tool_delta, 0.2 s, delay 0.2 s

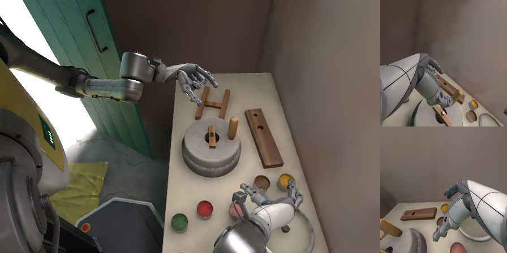R 185 581 256, 3 57 82, 100 0 -4, 104, tips 9 -10 133, 26 112 135, 7 113 135, -11 44 71. L 35 502 536, 69 54 -47, -57 1 -82, 51, tips 11 -5 134, 16 -97 136, 7 -47 80, -11 -44 71. Base. Camera 1504, -3 78 62, 100 4 0

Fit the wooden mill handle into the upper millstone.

done
